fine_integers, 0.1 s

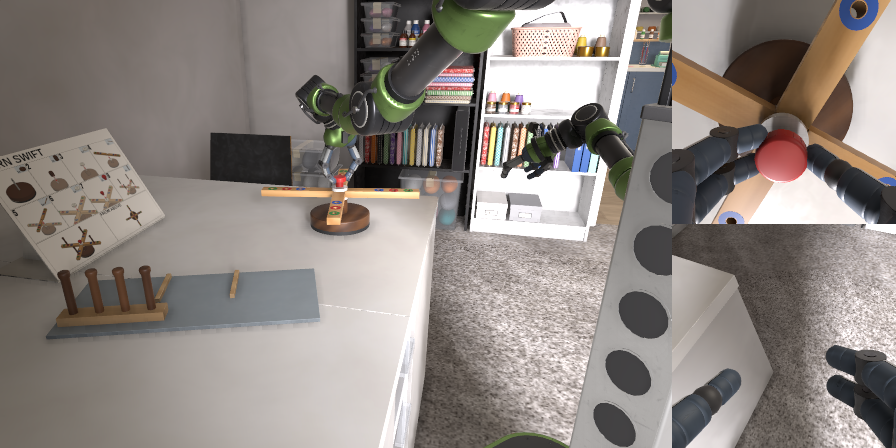R 482 -330 146, 68 -18 -71, -26 -97 0, 59, tips 0 -39 145, 12 37 146, -12 37 146. L 721 102 141, 0 2 -100, -17 -98 -2, 25, tips 0 22 143, 12 -20 145, -12 -22 146. Base. Camera -390 728 511, 81 -45 -37, -49 -87 -1
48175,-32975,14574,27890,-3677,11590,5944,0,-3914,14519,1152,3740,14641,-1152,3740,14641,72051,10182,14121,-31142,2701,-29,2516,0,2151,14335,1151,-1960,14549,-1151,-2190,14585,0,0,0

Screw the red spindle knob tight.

48207,-32965,14558,27891,-3676,11597,6008,0,-3939,14500,1152,3777,14644,-1151,3777,14644,71850,10099,14221,-30585,7037,-45,1050,0,351,13735,1152,-360,14049,-1151,-390,13985,-9,1,-1
